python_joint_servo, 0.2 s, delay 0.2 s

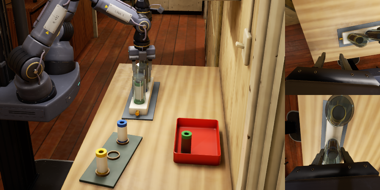R joints -50 53 -32 83 8 59 100, 480 23 130, 0 0 -100, 97 22 0, 54. L joints -9 20 -8 95 -19 67 -6, 458 248 211, 0 0 -100, -26 -97 0, 46. Torso joints 482. Base. Camera 700 -1549 839, -12 88 -46, 99 13 -1
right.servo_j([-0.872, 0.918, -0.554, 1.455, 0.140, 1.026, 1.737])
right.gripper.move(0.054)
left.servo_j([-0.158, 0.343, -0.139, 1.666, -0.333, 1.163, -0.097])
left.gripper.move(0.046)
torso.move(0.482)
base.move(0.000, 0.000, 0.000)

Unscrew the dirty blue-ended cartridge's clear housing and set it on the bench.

right.servo_j([-0.734, 0.865, -0.329, 1.456, -0.065, 1.017, 0.977])
right.gripper.move(0.044)
